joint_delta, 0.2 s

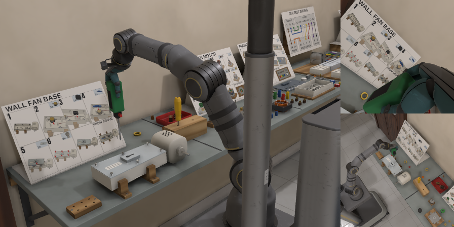R joints -30 22 -33 64 3 61 14, 587 51 316, 0 0 -100, 98 -20 0, 36, tips 13 15 104, 19 63 105, 3 64 105. Torso joints 459. Base. Camera -447 729 703, 69 -62 -36, -68 -73 -5

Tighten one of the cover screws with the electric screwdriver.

R500500500499500501500485t503532489i499477493m500488496
